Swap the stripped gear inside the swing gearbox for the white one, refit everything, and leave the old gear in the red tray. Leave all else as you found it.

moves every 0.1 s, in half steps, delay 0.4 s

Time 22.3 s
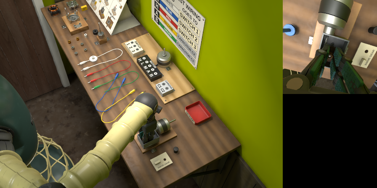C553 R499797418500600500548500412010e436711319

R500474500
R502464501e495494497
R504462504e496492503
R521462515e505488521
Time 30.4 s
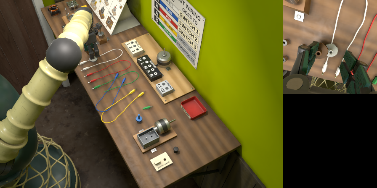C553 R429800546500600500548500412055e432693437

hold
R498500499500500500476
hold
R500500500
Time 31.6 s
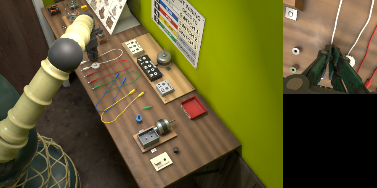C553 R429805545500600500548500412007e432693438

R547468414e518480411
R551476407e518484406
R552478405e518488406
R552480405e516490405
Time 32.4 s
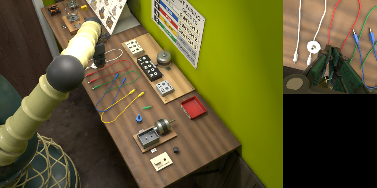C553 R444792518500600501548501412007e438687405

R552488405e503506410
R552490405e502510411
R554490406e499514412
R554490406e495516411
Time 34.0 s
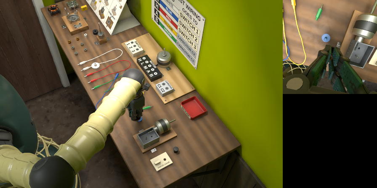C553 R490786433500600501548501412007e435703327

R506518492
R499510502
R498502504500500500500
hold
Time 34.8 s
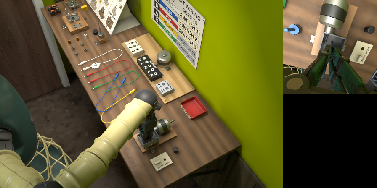C553 R499791418500600500548500412007e435709319

R500510500
R499508502
R499508502
R500510500
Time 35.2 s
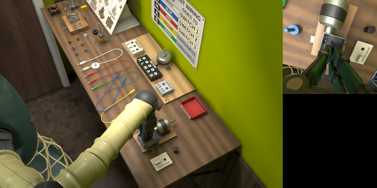C553 R499792418500600500548500412007e435709319

R498510499
R500514500
R500514500
R500508500
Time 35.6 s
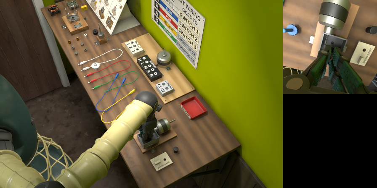C553 R499794418500600500548500412007e435709320

R500504500
hold
hold
hold
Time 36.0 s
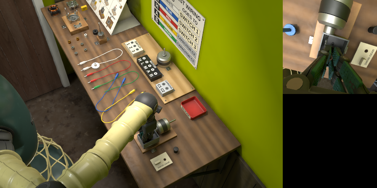C553 R499797418500600500548500412007e436710320

R500500500500500500511
hold
hold
hold
R499492502
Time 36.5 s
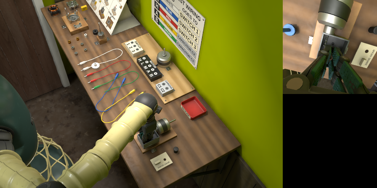C553 R499797418500600500548500412008e436710319

R499478502
R495466511500500500526e496490504
R487462530e500484518
R478470554e504476536
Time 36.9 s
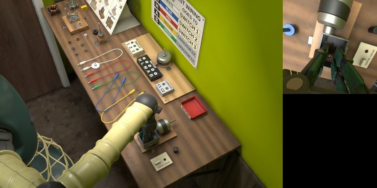C553 R499796418500600500548500412018e436710319

R470480574e512470553
R465490583e516470562
R464500585e517474564
R470512570e517482555
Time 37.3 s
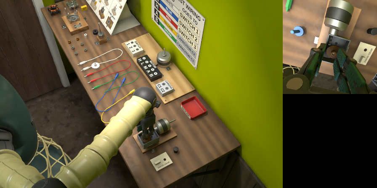C553 R496789424500600500548500412044e435706324

R479520547e515492537
R489518526e511500519
R496510509e505504507
hold
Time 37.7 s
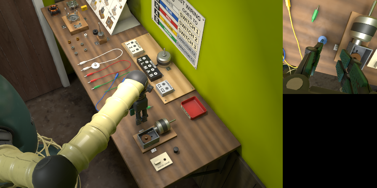C553 R489789441500600500548500412044e439700337

hold
R500500500
R500512500500500500480
R500530500
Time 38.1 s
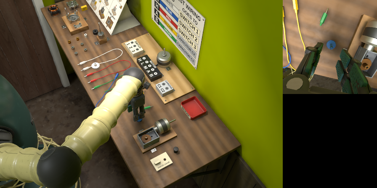C553 R487792445500600500548500412044e440700340

R500540500
R500538500e512512504
R500524500e509510500
R500510500e504504500
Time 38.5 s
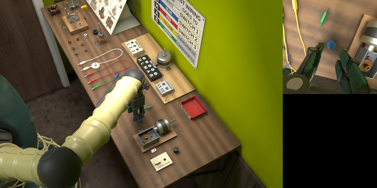C553 R487795445500600500548500412024e441701340

hold
hold
R500500500500500500476
hold
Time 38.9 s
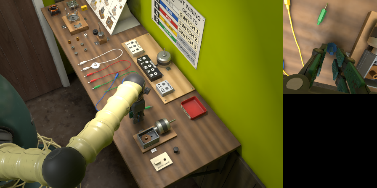C553 R488800444500600500548500412024e443702341

hold
hold
hold
hold
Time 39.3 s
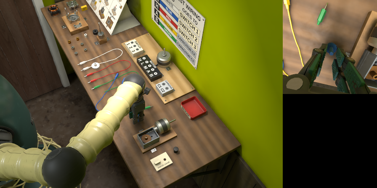C553 R488801444500600500548500412010e443703341

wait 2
R499490502
R501480498
R507462486
R518446469e479498470
R529440447e478504455
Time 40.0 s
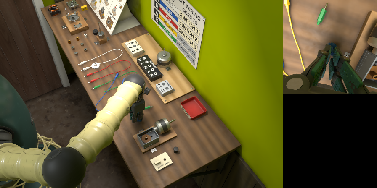C553 R488800444500600500548500412008e443702341

R536448433e479510449
R541456427e479514449
R541470427e482516455
R536490437e489518463
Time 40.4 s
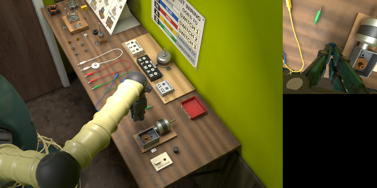C553 R491790437500600501548501412008e438702334

R527510455e496516476
R513528478e505514489
R503534495e508510497
R499530502e508508502
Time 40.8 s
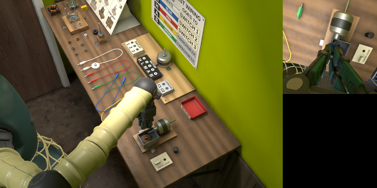C553 R500783422500600501548501412008e435706323

R499522502e506508501
R499512502
hold
R497500501
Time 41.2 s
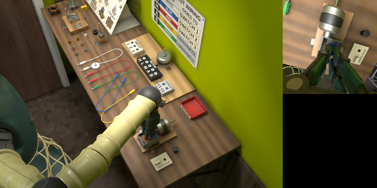C553 R502789419500600500548500412008e436708322

hold
R500500500
hold
R499502502
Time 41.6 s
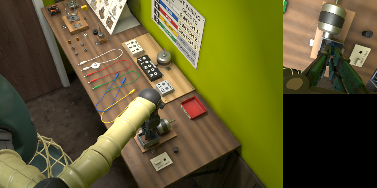C553 R502791419500600500548500412008e436709321

R499504502
R500506500
R500508500
R499508502
R499510502
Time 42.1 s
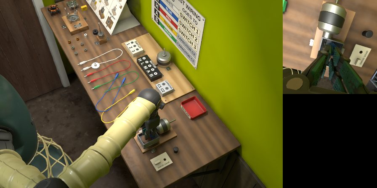C553 R502792419500600500548500412008e436709322

hold
R500502500
hold
hold
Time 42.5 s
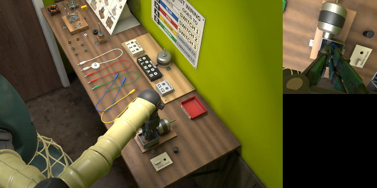C553 R502793419500600500548500412008e437709322

R500502500500500500514
hold
hold
R500498500
R500492500
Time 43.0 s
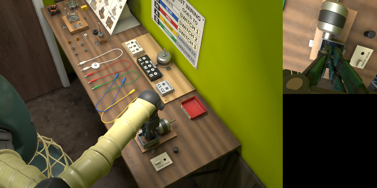C553 R502794419500600500548500412008e437709322

R500482500
R499472502
R499466502
R502470492500500500526e492498494
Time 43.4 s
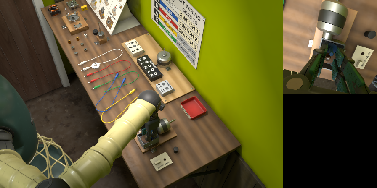C553 R502794419500600500548500412022e437709322

R508478470e490508479
R516494445e487518464
R521512426e486530453
R524528416e486538448
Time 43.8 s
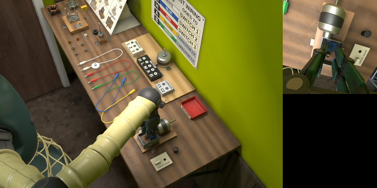C553 R502788419500600500548500412022e435708321

R526538417e487540451
R521540432e490536462
R512536457e496528476
R506526479e499514488
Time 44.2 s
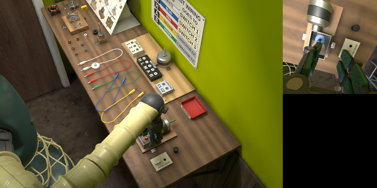C553 R506788406500600501547501412048e431714311

Re502506496
hold
R497498501
hold
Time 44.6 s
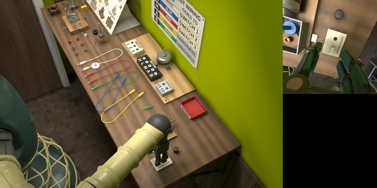C553 R510797393500600501548501412048e430720304

hold
R499520502498500499478
R499540502
R500542500
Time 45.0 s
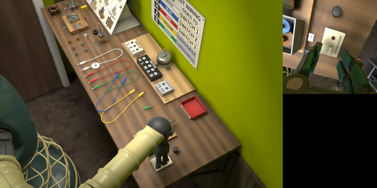C553 R510797392500600500548500412048e430720304

R500532500
R499516502
R499504502
hold
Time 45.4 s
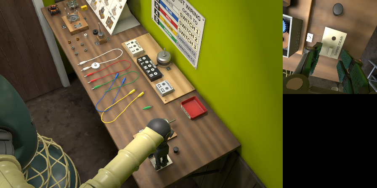C553 R510803392500600500548499412048e431721305

R500500500500500500474
hold
hold
hold
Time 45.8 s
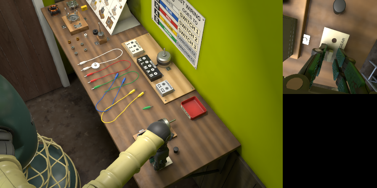C553 R510806392500600500548500412026e432722305

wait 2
R499490502
R496478503e497500496
R492454512e495490502
R487434522e492474512
